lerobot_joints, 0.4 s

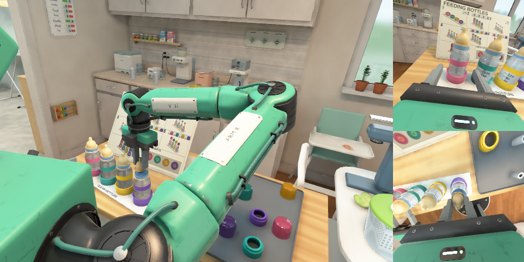R joints 113 31 -104 112 -73 80 -78, 499 -82 161, 0 0 -100, -41 -91 0, 28. L joints 38 63 -70 131 147 41 92, 556 188 72, 91 -40 -10, -41 -91 -1, 76. Torso joints 618. Base. Camera -109 -344 585, 90 13 -42, 17 -98 6
{"right_j1.pos": 112.7, "right_j2.pos": 30.5, "right_j3.pos": -104.4, "right_j4.pos": 112.3, "right_j5.pos": -73.0, "right_j6.pos": 80.4, "right_j7.pos": -78.1, "right_grip.pos": 26, "left_j1.pos": 37.9, "left_j2.pos": 63.2, "left_j3.pos": -69.6, "left_j4.pos": 131.2, "left_j5.pos": 147.2, "left_j6.pos": 41.4, "left_j7.pos": 92.2, "left_grip.pos": 69, "t1.pos": 618.4, "forward.pos": 0.0, "left.pos": 0.0, "turn_left.pos": 0.0}

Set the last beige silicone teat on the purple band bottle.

{"right_j1.pos": 112.7, "right_j2.pos": 30.7, "right_j3.pos": -104.5, "right_j4.pos": 112.5, "right_j5.pos": -73.2, "right_j6.pos": 80.4, "right_j7.pos": -78.0, "right_grip.pos": 24, "left_j1.pos": 37.9, "left_j2.pos": 63.2, "left_j3.pos": -69.6, "left_j4.pos": 131.2, "left_j5.pos": 147.2, "left_j6.pos": 41.4, "left_j7.pos": 92.1, "left_grip.pos": 69, "t1.pos": 618.4, "forward.pos": 0.0, "left.pos": 0.0, "turn_left.pos": 0.0}
